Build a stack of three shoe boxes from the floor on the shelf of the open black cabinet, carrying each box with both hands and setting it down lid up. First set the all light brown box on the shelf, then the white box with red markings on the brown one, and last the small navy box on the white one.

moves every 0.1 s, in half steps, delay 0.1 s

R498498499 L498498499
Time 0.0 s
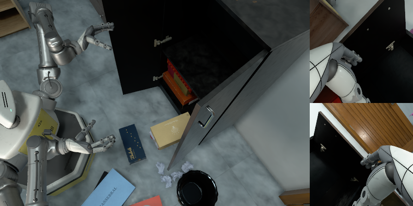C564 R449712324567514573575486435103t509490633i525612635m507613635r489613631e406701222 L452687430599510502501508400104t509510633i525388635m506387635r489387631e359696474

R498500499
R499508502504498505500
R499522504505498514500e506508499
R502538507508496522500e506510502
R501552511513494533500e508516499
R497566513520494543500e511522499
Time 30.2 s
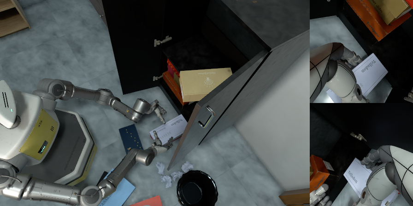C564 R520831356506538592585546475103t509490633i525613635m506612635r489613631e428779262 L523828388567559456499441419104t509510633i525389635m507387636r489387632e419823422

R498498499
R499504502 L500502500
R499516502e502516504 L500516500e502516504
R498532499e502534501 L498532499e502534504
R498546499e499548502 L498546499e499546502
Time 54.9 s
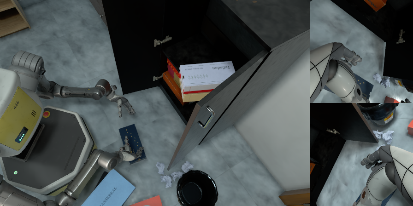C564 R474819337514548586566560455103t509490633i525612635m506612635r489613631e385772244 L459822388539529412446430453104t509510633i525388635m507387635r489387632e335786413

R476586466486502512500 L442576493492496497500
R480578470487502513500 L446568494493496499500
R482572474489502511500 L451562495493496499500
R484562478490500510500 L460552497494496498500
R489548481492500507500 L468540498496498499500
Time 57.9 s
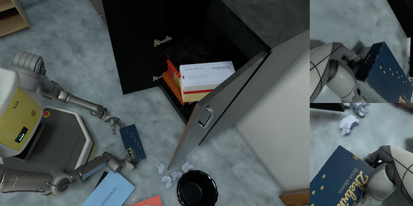C564 R468879333506567574554561441103t509490633i525616633m507616634r489614631e387778280 L444880381551519416446432451104t509510633i525387635m507384634r489387632e345789414

R493490515i500495502 L505486484m499504502
R495480514i500494502m500494502 L505476486m498506502
R496468512i500492503m500492502r500498501 L505464486i500503501m499508502
R496458512i500491503 L505450486m499510502
R497448513m499491502 L505440486i500505502m500512503
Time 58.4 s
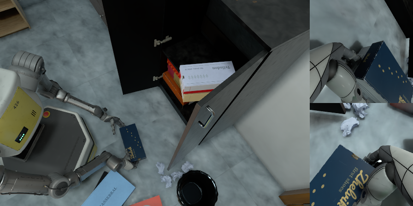C564 R468873334506567574553560440103t509490633i525616633m507617634r489614631e384780274 L444874380551520416446432451104t509510633i525385634m506381634r489387632e340788414

R497440510i500490503m499490502r500498501 L507430485494504498500m500512503
R497430510506500502500i500490503r500498501 L508422486i500506502m500513503
R496426512i500490503m500489502r500497501 L510420487495506496500m500513502
R497430513507500501500i500490503 L513424487m500513502
R499434512506500499500i500489503m500489502r500498500 L514430485494508495500i501502501m500513502
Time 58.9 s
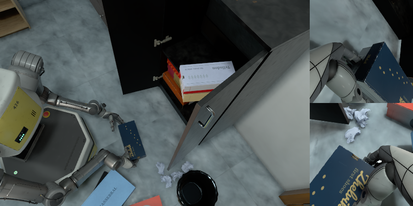C564 R468857333508567574552560440103t509490633i525615634m507615635r489613632e382780263 L445857381551521416446432451104t509510633i524389635m506385635r489387632e329786404

R499440512504502501500 L517438485492510497500m501513502
R499448512506502502500m500489502 L518444486494510498500
R499456512507504501500i500489503m500489501 L521452486494512498500i501501500m501513502
R499466512507504501500 L521462486494512495500m500514502
R497480513m499488501 L515478487
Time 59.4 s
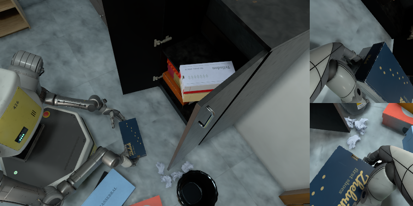C564 R469845332512567573549560437103t509490633i525613634m507614635r489613631e380780260 L448845381546520414444432454104t509510633i525389635m507385635r489387632e328785405

Ri500489503
Ri500488503m499488502 Li500501500m500515502
hold
R496496515 L508492483494506498500
R502488514509498502500r501500500 L518484481i500500501
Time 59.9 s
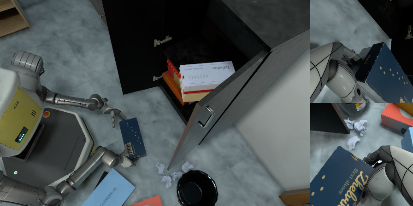C564 R470844332512567573549560437103t509490633i525613635m506613635r489612632e381780259 L449844381546520413443432454104t509510633i525389635m506386635r489387632e328785405

R507478511512500501500i499488503r500501500 L527476478496508499500m500515502
R512468504516500499500i499486503 L540466475498510499500
R517456501518500499500i499485504 L551454474498512499500i500501500m501516503
R524444496522502497500 L562442472498512499500
R528432494525504497500m500488502 L569434470501514498500i500502500
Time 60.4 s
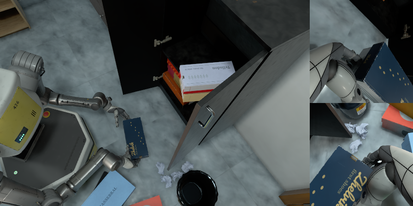C564 R475835329516560578547565440103t509490633i525613635m506613635r489613632e381778255 L459836379542524413442433454104t509510633i525388634m506385635r489387632e336788404

R530420490527504498500i500485503 L577422469503516500500i499504501m501518502
R530412490528504496500i500486503 L580412468503516500500i499507502
R528408494528504494500 L579408470501516498500i499510503m500519502
R525406497526504492500 L574404469501518498500i499511503m500519502
R523404500525504494500m500490502 L570402468501518498500m500519502
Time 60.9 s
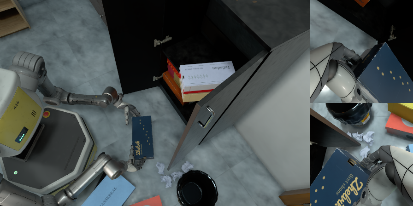C564 R483813322525546585546572448103t509490633i525610635m506612635r489613632e381776248 L477815376534532412439436453104t509510633i525390635m507387635r489387632e355791407

R522402502526504492500 L567400469501518498500
R518400503525504491500 L562400469501518498500i500510502
R515398507525502491500 L559398470501518498500i500510502
R513394510522502492500 L556396470501518498500i500511502
R510394510522502492500 L550394471501520498500
